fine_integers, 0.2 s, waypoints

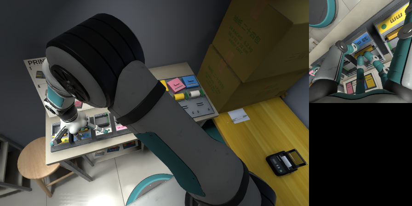R 548 258 78, 1 0 -100, 98 -21 1, 18, tips 0 -18 147, 113 -36 129, 10 13 146, -10 13 146, -111 -36 131. Base. Camera 148 174 815, 44 -34 -83, -49 -87 10
54823,25847,7832,24426,19644,108,1827,0,-1791,14682,11273,-3622,12931,1004,1325,14589,-1037,1331,14577,-11078,-3581,13119,0,0,0

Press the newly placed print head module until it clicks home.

54747,25845,7216,24365,19591,10,2023,0,-1786,14685,11276,-3638,12907,1026,1421,14621,-1047,1402,14623,-11357,-3656,12836,-23,9,1
